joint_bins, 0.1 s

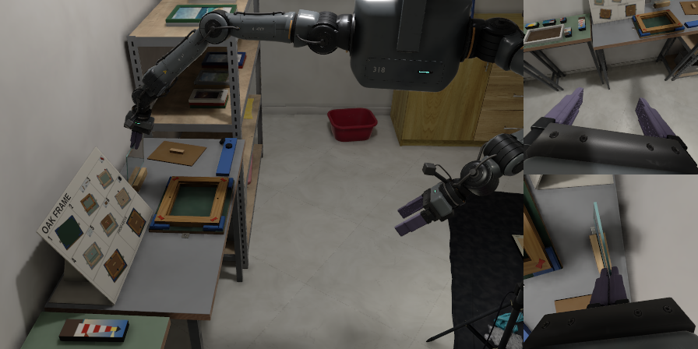R joints -8 97 -72 53 -8 24 -102, 102 -921 159, 5 -32 -95, 13 -94 32, 6. L joints 77 40 -92 96 -38 13 -136, 522 18 271, 6 -74 -67, -97 11 -22, 94. Torso joints 607. Base. Camera 1530 -115 1061, -81 -19 -56, -21 98 -2

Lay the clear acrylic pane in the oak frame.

128 133 124 139 132 123 132 2 128 128 128 128 128 128 128 255 128 128 128 128
